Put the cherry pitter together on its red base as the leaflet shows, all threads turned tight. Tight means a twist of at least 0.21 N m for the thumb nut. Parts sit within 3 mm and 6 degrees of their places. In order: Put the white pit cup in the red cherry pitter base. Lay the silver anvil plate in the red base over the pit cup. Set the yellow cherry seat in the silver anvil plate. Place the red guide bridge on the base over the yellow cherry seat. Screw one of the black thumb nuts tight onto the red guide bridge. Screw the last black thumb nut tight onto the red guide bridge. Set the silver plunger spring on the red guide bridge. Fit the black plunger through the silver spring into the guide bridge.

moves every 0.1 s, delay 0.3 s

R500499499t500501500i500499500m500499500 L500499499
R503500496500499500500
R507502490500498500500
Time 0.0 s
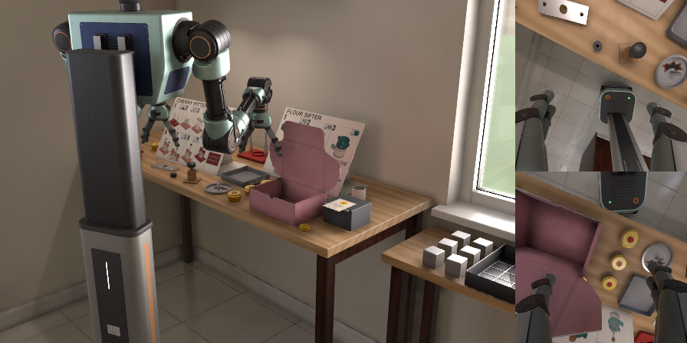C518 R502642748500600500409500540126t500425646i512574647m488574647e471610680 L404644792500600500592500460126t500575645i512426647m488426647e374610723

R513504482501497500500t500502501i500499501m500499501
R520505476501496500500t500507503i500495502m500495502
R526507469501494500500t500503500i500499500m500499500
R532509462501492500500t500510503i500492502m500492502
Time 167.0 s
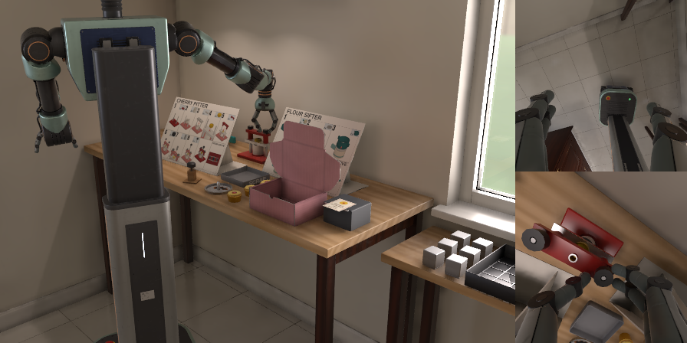C518 R509654871500600500599500490029t500476645i512523646m488523646e492582794 L296651804500600500593500537126t500575645i512426647m488426647e324617733

R500499498500443500500
R500499498500442500500
R500498498500442500500
R501498498500442500500
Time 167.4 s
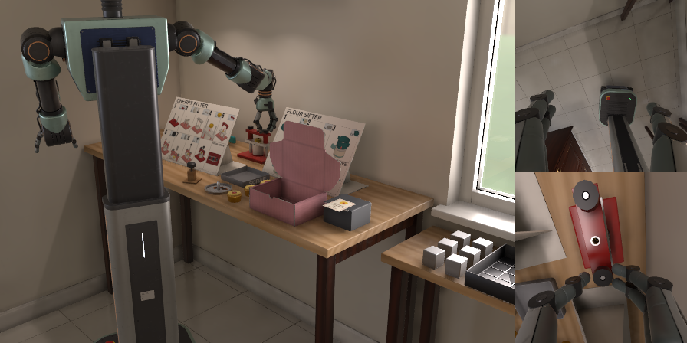C518 R509654871500600500574500567030t500476646i512523646m488523646e493582794 L296651804500600500593500537126t500575645i512426647m488426647e324617733

R501498499500443500500
R500498499500442500500
R500498499500441500500
R500499499500443500500
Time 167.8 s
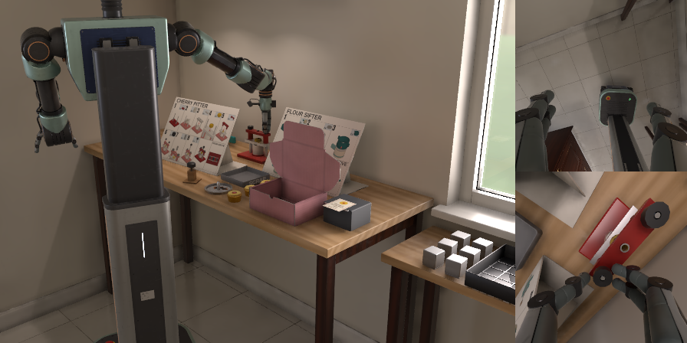C518 R510654871500600500500500600030t500476646i512523646m488523646e493582794 L296651804500600500593500537126t500575645i512426647m488426647e324617733

R500499500500442500500
R500498500500442500500
R500498500500442500500
R499499499500442500500
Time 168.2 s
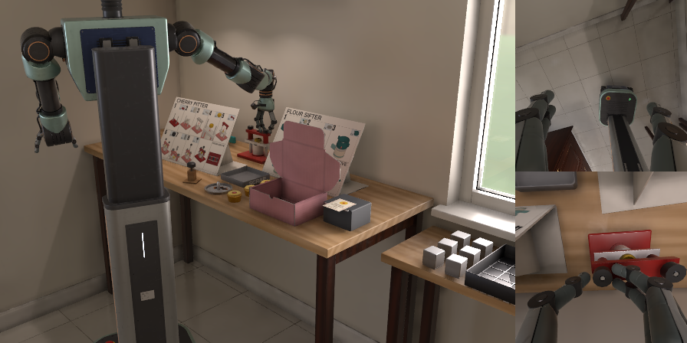C518 R510654871500600500432500573030t500476646i512523646m488523646e492582794 L296651804500600500593500537126t500575645i512426647m488426647e324617733

R498499499500442500500
R498498499500441500500
R498498499500441501500
R498498499500441501500
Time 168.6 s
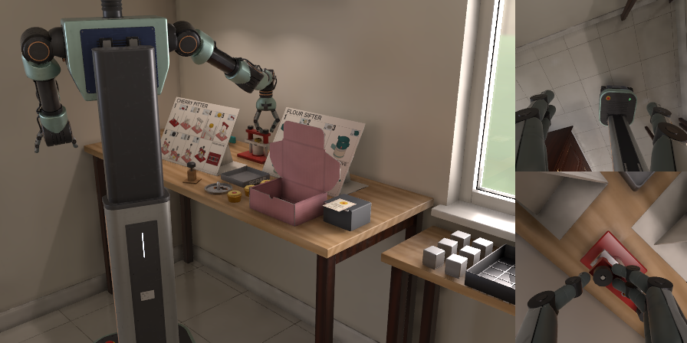C518 R510654872500600500401500488030t500476646i512523646m488523646e492582795 L296651804500600500593500537126t500575645i512426647m488426647e324617733

R498498499501446500500t500504500i500497500m500496500
R499498499501466500500t500505500i500496500m500495500
R500499498500487500500t500505500
Rt500505500i500496500m500495500
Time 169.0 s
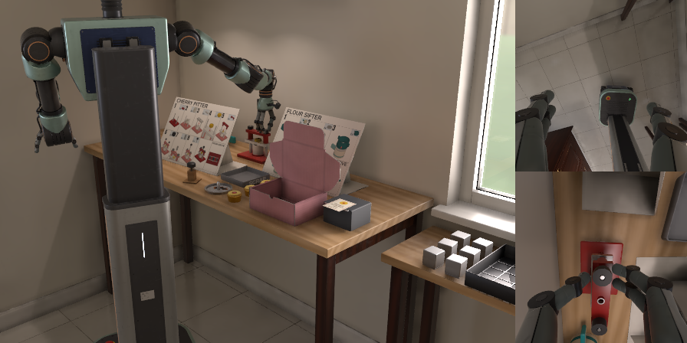C518 R510654872500600500444500417030t500476646i512523646m488523646e491582795 L296651804500600500593500537126t500575645i512426647m488426647e324617733

Rt500503500i500496500m500495500
Rt500505498i500497499m500497499
Rt500515494i500490497m500490496
Rt500524488i500483493m500482492
R499498499500504500500t500527486i500480492m500480491
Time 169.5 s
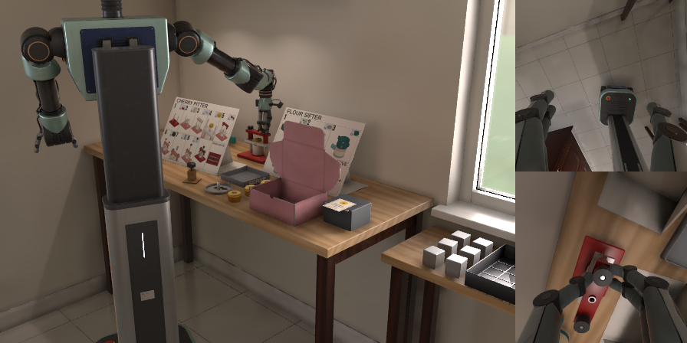C518 R510654872500600500462500408021t500481646i512520646m488518647e491582795 L296651804500600500593500537126t500575645i512426647m488426647e324617733

R500498498500523500500i500479492m500480492
R501498498501543499500
R501498497500553499500t500520491i500483494m500485494
R501497497500557500500t500519492i500484494m500486495
R500498497500557500500t500522490i500482493m500483494
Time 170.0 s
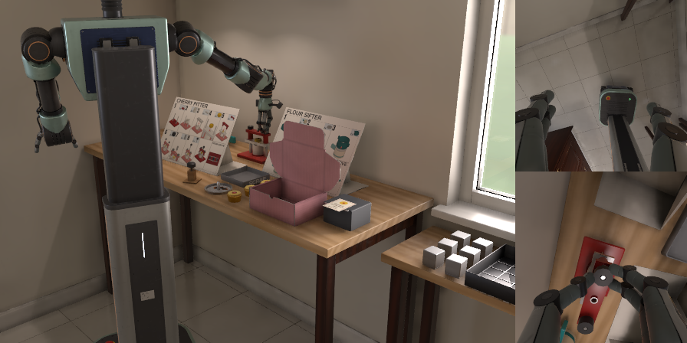C518 R509654872500600500456499410017t500484645i512519646m488516646e491582795 L296651804500600500593500537126t500575645i512426647m488426647e324617733

R500498497500557500500t500525488i500480492m500481493
R499498496500556500500t500526487i500479492m500481492
R499498496500556500500
R499498496500555500500m500481492
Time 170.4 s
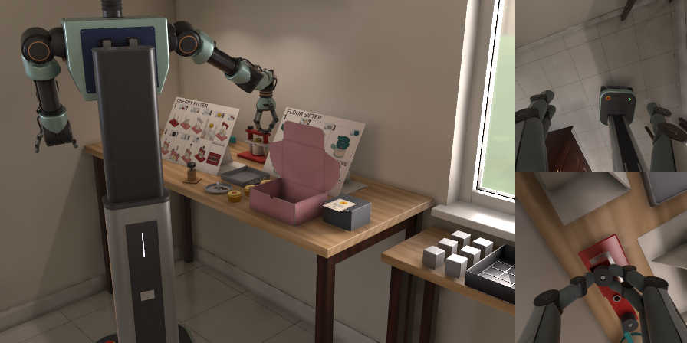C518 R510654872500600500403500476017t500483645i512518646m488516646e491582795 L296651804500600500593500537126t500575645i512426647m488426647e324617733

R498498496500555499500
R498498497500557499500
R498498497500556500500
R497498497500556500500
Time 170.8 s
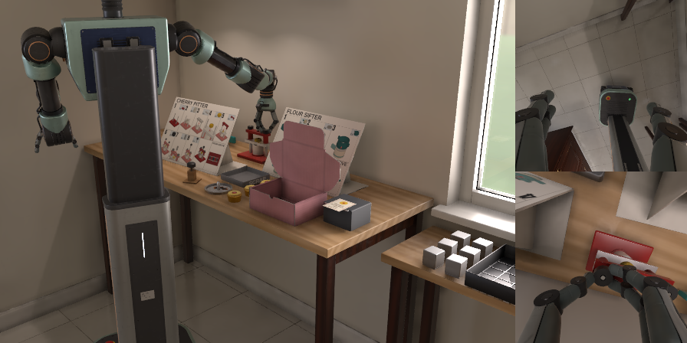C518 R510654871500600500411500545017t500483645i512518646m488516646e492582794 L296651804500600500593500537126t500575645i512426647m488426647e324617733

R497498498500556500500
R497498498500556500500
R497498498500556500500
R497498499500557500500
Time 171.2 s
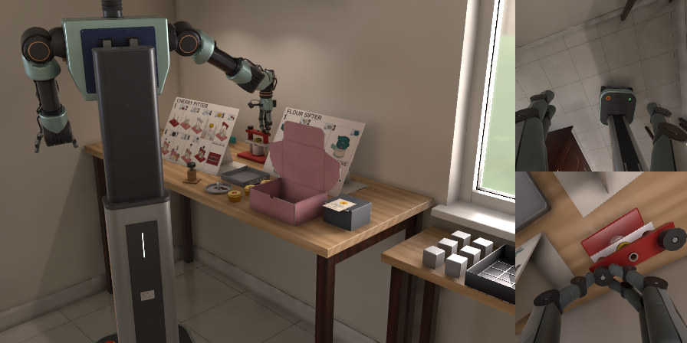C518 R510654871500600500472500596017t500483645i512518646m488516646e493582794 L296651804500600500593500537126t500575645i512426647m488426647e324617733

R497498499500557500500
R497498500500557500500
R498498500500556500500
R498497500500557500500
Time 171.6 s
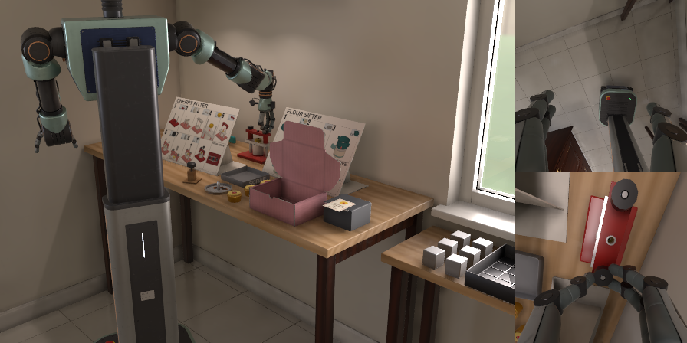C518 R510654870500600500550500586017t500483645i512518646m488516646e493582794 L296651804500600500593500537126t500575645i512426647m488426647e324617733

R498497501501555500500
R499498501501548500500
R499497500500541500500
R499497500500537500500
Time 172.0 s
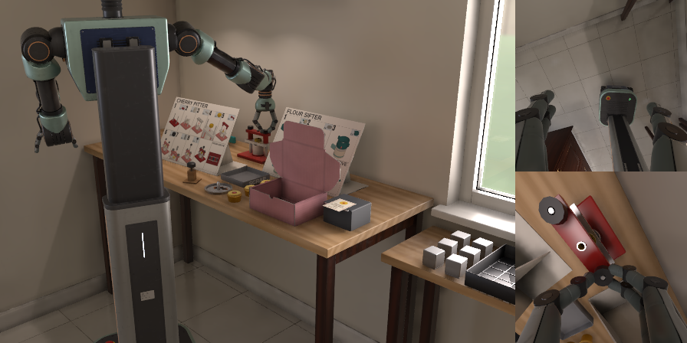C518 R509654871500600500599500511017t500483645i512518646m488516646e492582794 L296651804500600500593500537126t500575645i512426647m488426647e324617733

R500498500500536500500
R500498499500537500500t500524488i500480491m500479491
R499498498500535500500
R498498497500522500500i500483492m500477490
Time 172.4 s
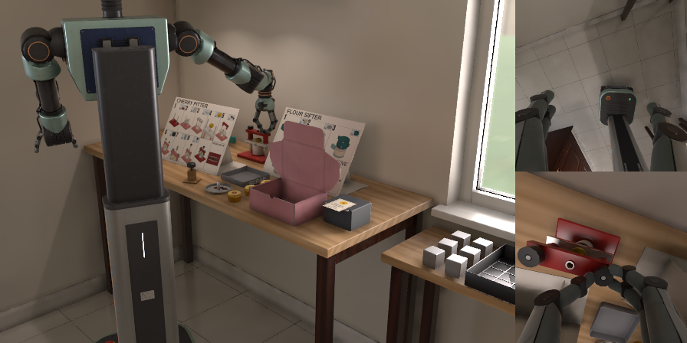C518 R509654871500600500587500450016t500484645i512517646m488517646e492583794 L296651804500600500593500537126t500575645i512426647m488426647e324617733

hold
hold
hold
R498497497500516500500
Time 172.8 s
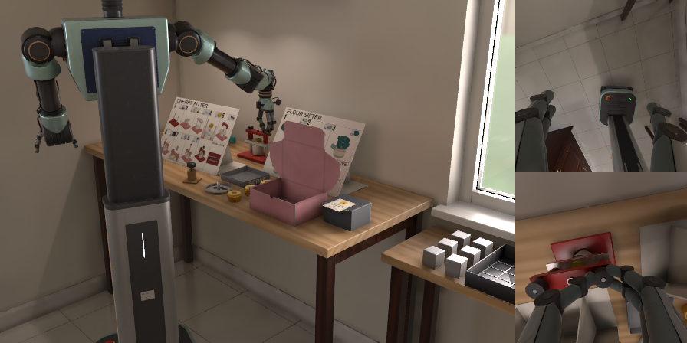C518 R509654872500600500557500418015t500484645i512515645m488518646e491582795 L296651804500600500593500537126t500575645i512426647m488426647e324617733

R498497498500529500500
R498498497500523500500
R497498497500510500500
R497497497500503500500
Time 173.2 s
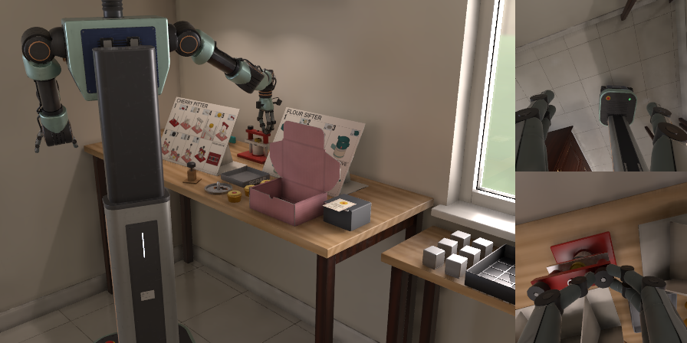C518 R510654872500600500549500413015t500484645i512515645m488518646e492582795 L296651804500600500593500537126t500575645i512426647m488426647e324617733

hold
Rt500519492i500488496m500481493
Rt500506498i500496499m500493498
Rt500499500i500501500m500501500
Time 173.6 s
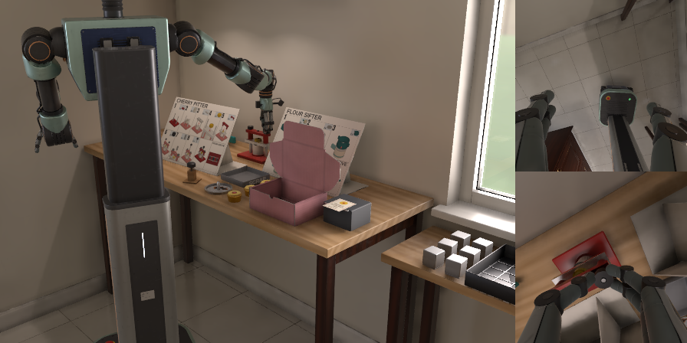C518 R510654872500600500531500405016t500484645i512515645m488519646e491582795 L296651804500600500593500537126t500575645i512426647m488426647e324617733

Rt500498500i500502500m500502500
Rt500497500i500503500m500503500
Rt500497500i500504500m500503500
Rt500495500i500506500m500503500
Ri500506500m500501500
Ri500505500
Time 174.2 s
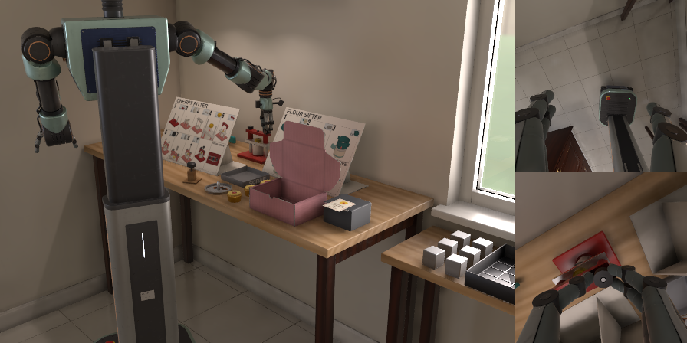C518 R510654872500600500530500405022t500481645i512518646m488521647e492582795 L296651804500600500593500537126t500575645i512426647m488426647e324617733

Ri500502500
Rt500499500i500500501
Ri500499500
hold
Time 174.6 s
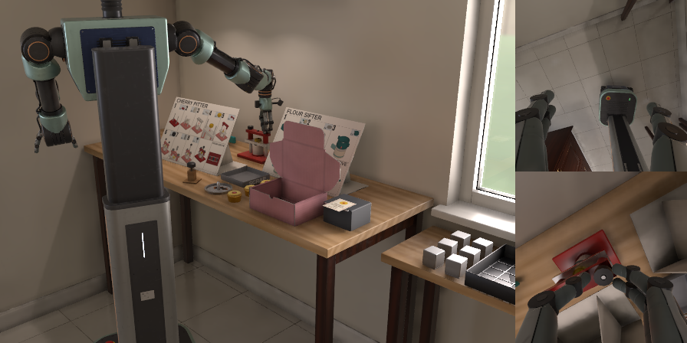C518 R509654872500600500530500405030t500477645i512523646m488524647e491582795 L296651804500600500593500537126t500575645i512426647m488426647e324617733

R499498498i500499500
hold
R499497498
R500491498
R499482498
R494474499501499500500
R487467501501497501500
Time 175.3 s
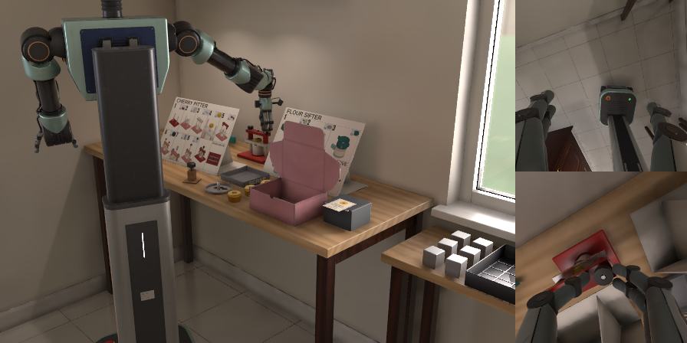C518 R509654872500600500530500405031t500475645i512524647m488524647e492582795 L296651804500600500593500537126t500575645i512426647m488426647e324617733

R474463502502494502500
R463462504503492503500
R457461504504491504500
R457461503504490504500
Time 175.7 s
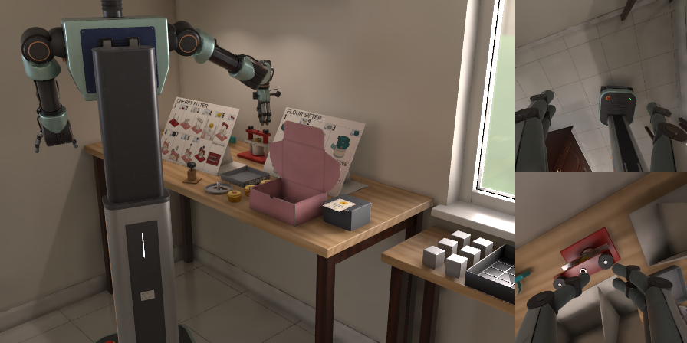C518 R507644872500600501532501405031t500475645i512524647m488524647e496579793 L296651804500600500593500537126t500575645i512426647m488426647e324617733

R456462501503490503500
R454463499503490503500
R451467497503489503500
R450472495502489502500
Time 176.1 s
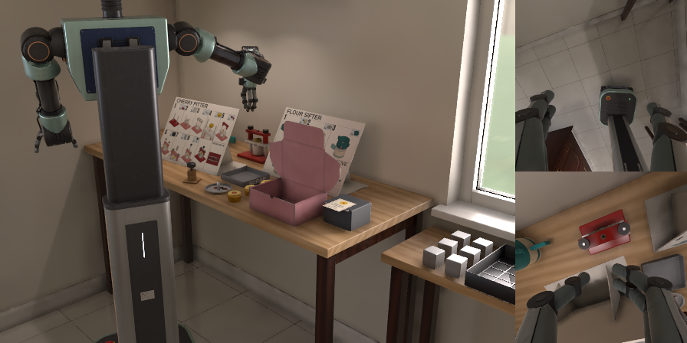C518 R488627875494600506546508411031t500475645i512524647m488524647e499574792 L296651804500600500593500537126t500575645i512426647m488426647e324617733

R447481492502489502500
R446490490501490501500
R444501489501489501500
R446509490501490501500
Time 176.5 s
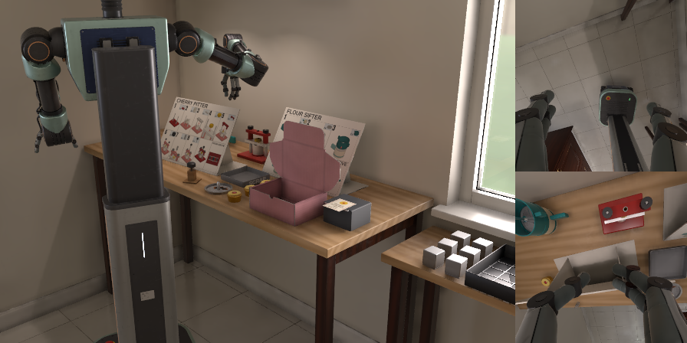C518 R467614874490599509558513420031t500475645i512524647m488524647e496576795 L296651804500600500593500537126t500575645i512426647m488426647e324617733

R447518489500490500500
R449525489500491500500
R452530490500492499500
R454531492500493499500
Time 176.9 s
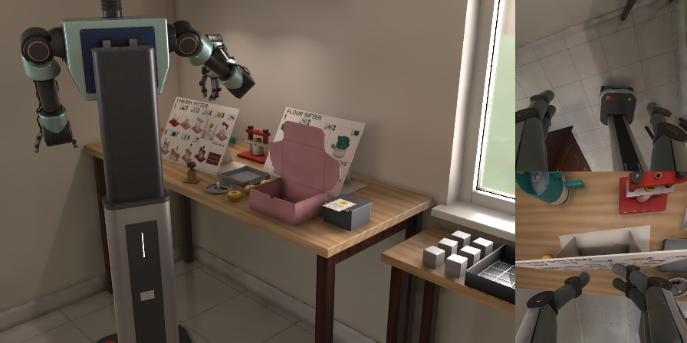C518 R444616871488599509570515430031t500475645i512524647m488524647e483588799 L296651804500600500593500537126t500575645i512426647m488426647e325617733

R453533492499493499500
R454534493500493498500
R456534494500493498500
R455535494500493498500
